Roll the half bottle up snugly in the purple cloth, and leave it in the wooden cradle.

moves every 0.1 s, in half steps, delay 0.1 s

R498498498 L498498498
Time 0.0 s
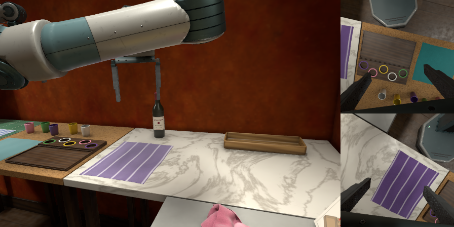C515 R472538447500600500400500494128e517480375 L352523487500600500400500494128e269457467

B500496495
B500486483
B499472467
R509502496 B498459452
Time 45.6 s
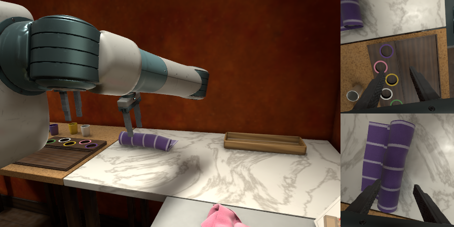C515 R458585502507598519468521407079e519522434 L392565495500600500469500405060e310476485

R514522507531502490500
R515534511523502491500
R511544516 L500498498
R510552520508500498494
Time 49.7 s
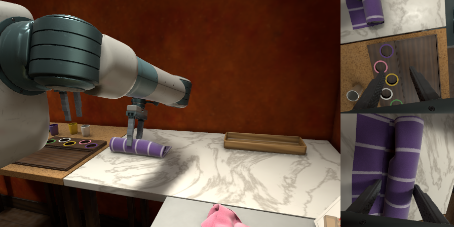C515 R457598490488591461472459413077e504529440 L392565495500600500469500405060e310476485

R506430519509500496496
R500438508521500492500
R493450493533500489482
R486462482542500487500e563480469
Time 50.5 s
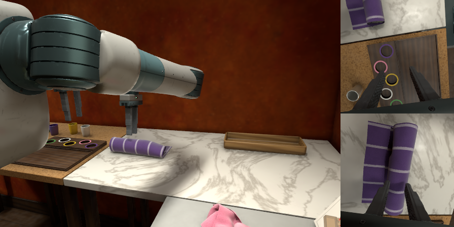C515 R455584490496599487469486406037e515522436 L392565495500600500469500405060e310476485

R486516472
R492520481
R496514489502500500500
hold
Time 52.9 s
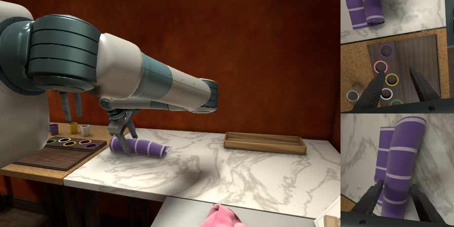C515 R456596487516587547473550418068e524532426 L392565495500600500469500405060e310476485

R500506502
hold
hold
R500498498500500500460
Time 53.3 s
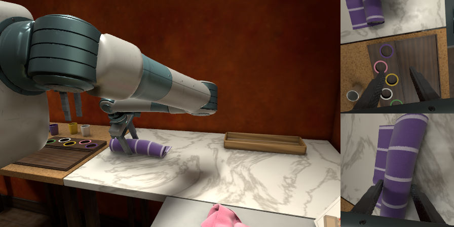C515 R456598489516587547473550418068e524534425 L392565495500600500469500405060e310476485

R500498498500500500460
R500498498500500500460
R500498498500500500490
R500498498498500500490
R500498498493500504490
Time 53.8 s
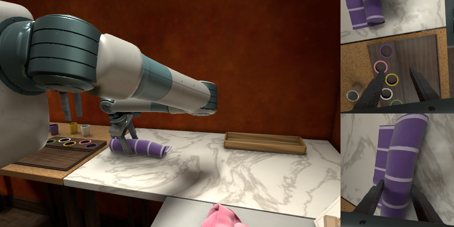C515 R456598489516587547473550418063e524534425 L392565495500600500469500405060e310476485

R502498500485500505500
R503498504473500509500
R503498505464500511500
R504498507458500515500
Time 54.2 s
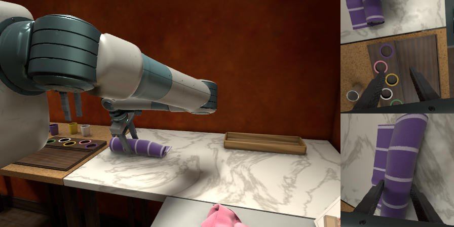C515 R456598489514590542472544415063e524532426 L392565495500600500469500405060e310476485

R504496507454500515500
R504496507454500515500
R504496507454500515500
R504498507454500515500
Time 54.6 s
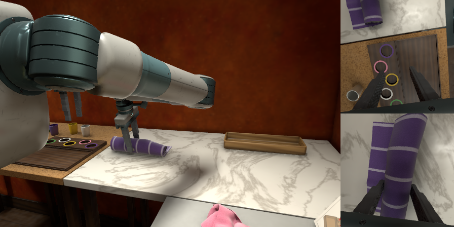C515 R457598490507598519469520407063e522528429 L392565495500600500469500405060e310476485

R502498508454500515500
R504498507454500515500
R503500505452500516500
R503500505452500516500
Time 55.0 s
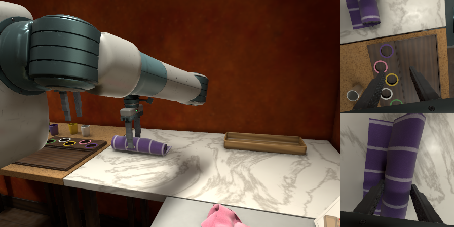C515 R457598492498600493469493405063e517527434 L392565495500600500469500405060e310476485

R503502505452500516500
R501502506456500515500
R501502504458500513500
R500502502466500511500
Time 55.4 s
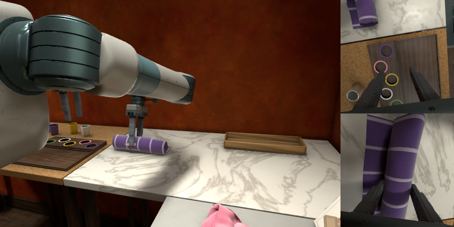C515 R458597494490594468470466411063e506527440 L392565495500600500469500405060e310476485

R500502500473498508500
hold
R501502496492498502513
R501502496498500500500
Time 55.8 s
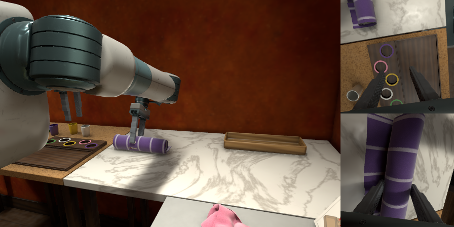C515 R458597495485587453473451417063e495527445 L392565495500600500469500405060e310476485

hold
hold
R502494498
R505480505
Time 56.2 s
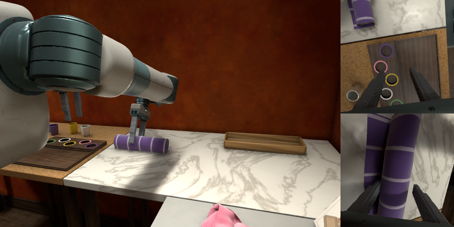C515 R458598495485586452473450418076e493527446 L392565495500600500469500405060e310476485

R507464515
R509444525504500499500
R509436527508500498500e491454516
R505442515517500494500
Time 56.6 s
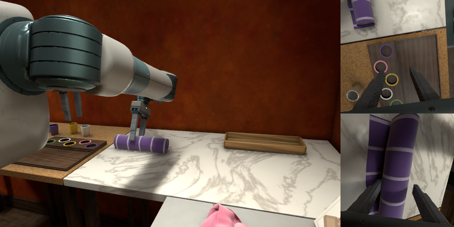C515 R459594497484587452473450418076e492525447 L392565495500600500469500405060e310476485

R498456498527500491485
R493470485536500487500
R487476478542500487484
R485476475546500487500
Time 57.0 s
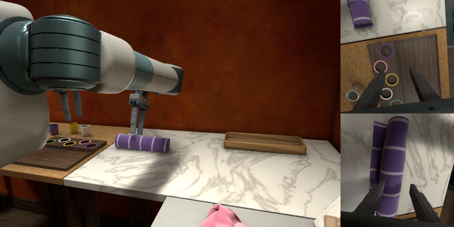C515 R459587498489592463471461413061e500520445 L392565495500600500469500405060e310476485

R483474475546500487485
R482478473544500487500
R482486471540500488488e551492469
R486502470531500492500e538496476
